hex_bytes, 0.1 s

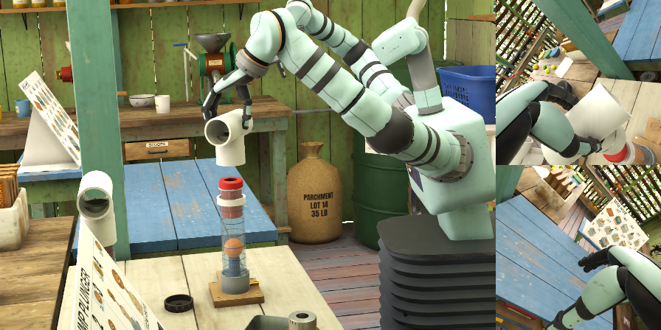R 44 239 2113, 0 100 0, -100 0 3, 81, tips 13 -10 103, 18 89 104, 3 90 105. L -43 249 1401, 0 100 1, 95 0 -32, 48, tips 13 -11 105, 18 -71 105, 4 -72 105. Base. Camera 601, -1 23 97, 100 4 0

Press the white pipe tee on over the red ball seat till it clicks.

8008008008008008000008008008008008008008008008007A981584D8158117E994F800800800800800800800800800800800800
